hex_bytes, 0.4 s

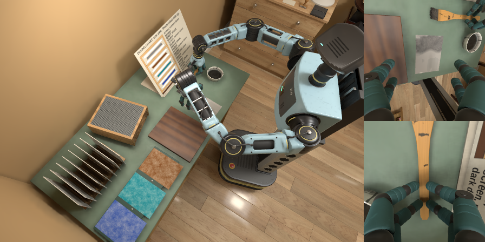R 129 1015 873, 1 100 2, -84 0 54, 10, tips 18 -16 128, 19 10 127, -19 10 127, -19 -10 127. L 82 842 565, 19 94 29, 51 -34 79, 100, tips 19 58 131, 19 -58 131, -19 -59 131, -19 58 131. Base. Camera 1853, 3 89 45, 100 -4 0

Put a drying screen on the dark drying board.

7ED7FF558800800800B868008008008008008008008008008007F18048008008008008008001AE800800800800800800800800800800800800800800800
